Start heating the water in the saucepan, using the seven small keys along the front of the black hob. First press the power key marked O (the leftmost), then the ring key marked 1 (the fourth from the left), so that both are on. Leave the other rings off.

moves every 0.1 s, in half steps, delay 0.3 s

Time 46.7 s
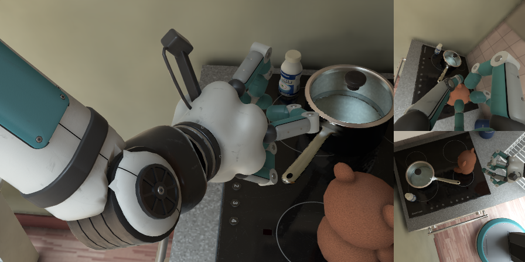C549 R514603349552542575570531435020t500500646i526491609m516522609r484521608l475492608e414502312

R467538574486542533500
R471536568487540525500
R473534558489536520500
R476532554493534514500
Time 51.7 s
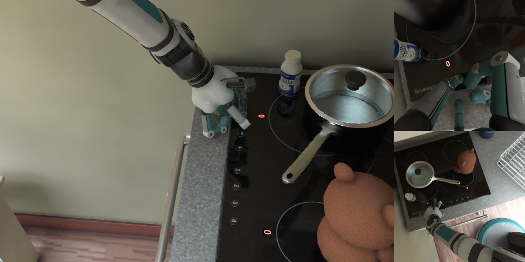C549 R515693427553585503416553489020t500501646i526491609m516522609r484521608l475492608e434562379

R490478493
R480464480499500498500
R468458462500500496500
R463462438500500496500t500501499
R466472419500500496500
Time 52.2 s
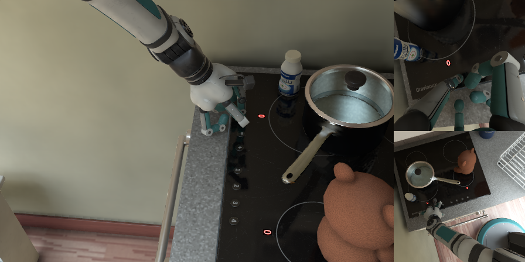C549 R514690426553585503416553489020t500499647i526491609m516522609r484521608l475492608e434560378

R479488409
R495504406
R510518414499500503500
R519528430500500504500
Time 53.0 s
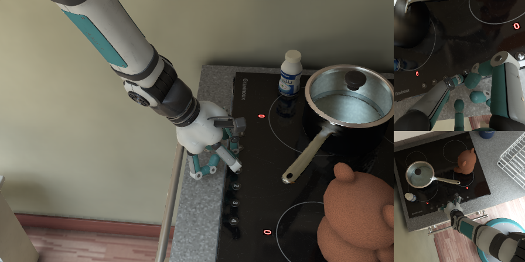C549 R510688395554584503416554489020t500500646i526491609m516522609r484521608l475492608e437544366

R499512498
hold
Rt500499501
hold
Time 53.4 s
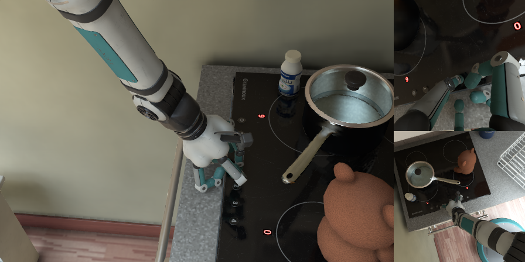C549 R511693393553585503416553489020t500501646i526491609m516522609r484521608l475492608e440548365

R497506499
R497492499t500498501
R493474499500500500500
R481452502500500491500
R466436502501500482500t500501500
R449426503500500476500
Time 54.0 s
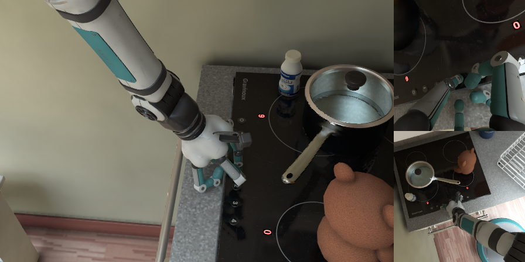C549 R511692393553585503416553489020t500500647i526491609m516522609r484521608l475492608e440548365

R438420504500500471500
R431422507502500471500
R431430507502500471500
R437440506501500473500
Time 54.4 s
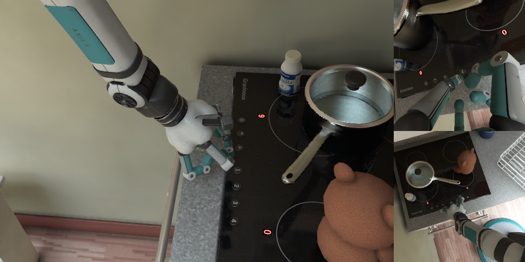C549 R505680393562579503422562489020t500500647i526491609m516522609r484521608l475492608e433537366

R445452505501500478500
R461468502500500485500
R476480500500502489500
hold
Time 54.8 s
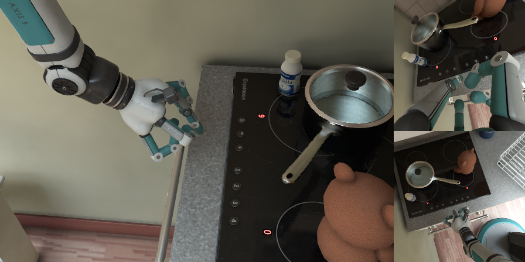C549 R491664395577564504437577490020t500500647i526491609m516522609r484521608l475492608e421527370

R497496499
hold
hold
hold
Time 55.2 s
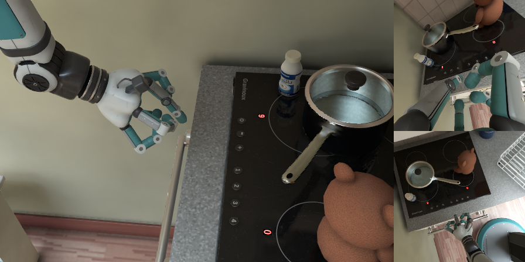C549 R485659396582557504444582490020t500500647i526491609m516522609r484521608l475492608e416525372

hold
Rt500495502i501500504m500501504r499501505l499499504
Rt500475508i509497521m505508521r494508522l491497521
Rt500441508i532490536m519527536r480527537l468489537
Rt500429501i547485533m529540533r471541533l452485533
Rt500441494i549484517m531542517r470543517l450484517
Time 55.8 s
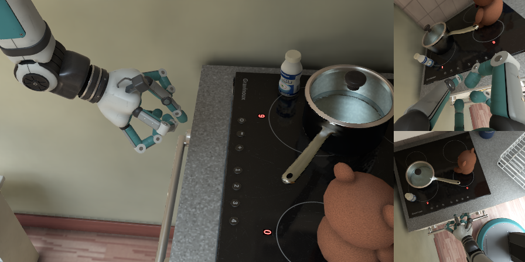C549 R485659396582557504444582490022t500497648i526491611m516522611r484522611l474492611e416525372

Ri532490503r481527503
Rt500482493i515495498m510513498r491513498l485495498
hold
hold
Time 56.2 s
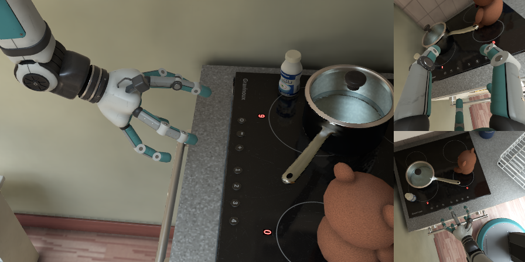C549 R485659396582557504444582490144t500422652i577475648m547565648r452566649l423475648e416525372

hold
hold
hold
hold
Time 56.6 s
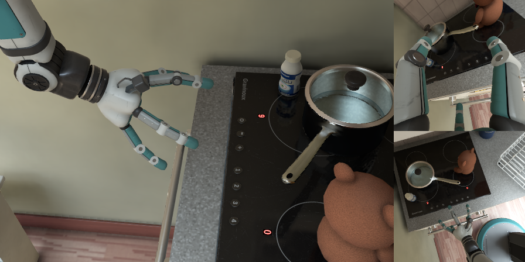C549 R485659396582557504444582490158t500410646i585472647m553572647r448573647l415472647e416525372

hold
hold
hold
hold
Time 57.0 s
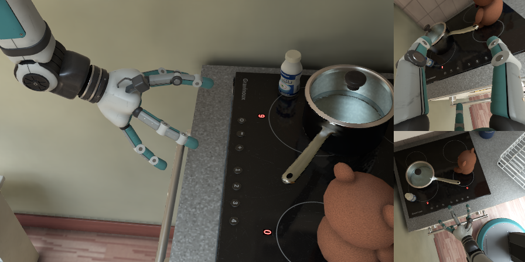C549 R485659396582557504444582490158t500410646i586472647m553573647r447573647l415472646e416525372

hold
hold
hold
hold
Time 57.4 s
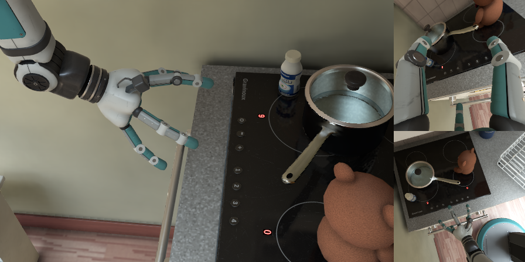C549 R485659396582557504444582490158t500410646i586472647m553573647r447573647l415472646e416525372

done
